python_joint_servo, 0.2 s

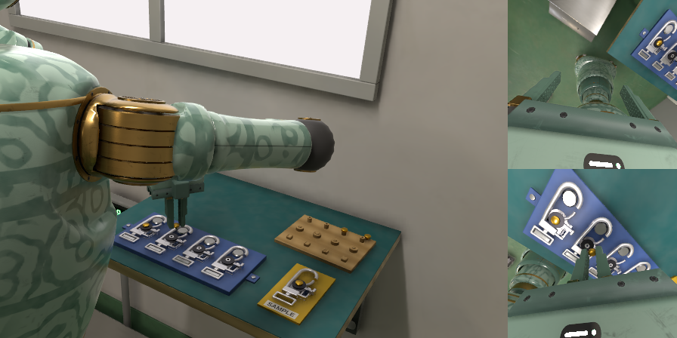R joints 82 44 -94 119 103 -100 70, 400 -171 62, 0 -1 -100, 60 -80 0, 14. L joints 128 29 -113 135 126 -79 121, 318 100 199, 0 0 -100, 1 -100 0, 110. Torso joints 305. Camera -477 -493 629, 89 16 -42, 21 -98 6
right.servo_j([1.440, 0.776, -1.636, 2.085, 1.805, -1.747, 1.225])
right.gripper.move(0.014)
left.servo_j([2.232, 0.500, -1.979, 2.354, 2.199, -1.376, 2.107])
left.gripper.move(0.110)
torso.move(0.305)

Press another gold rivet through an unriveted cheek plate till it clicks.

right.servo_j([1.413, 0.746, -1.645, 2.076, 1.768, -1.731, 1.243])
right.gripper.move(0.007)
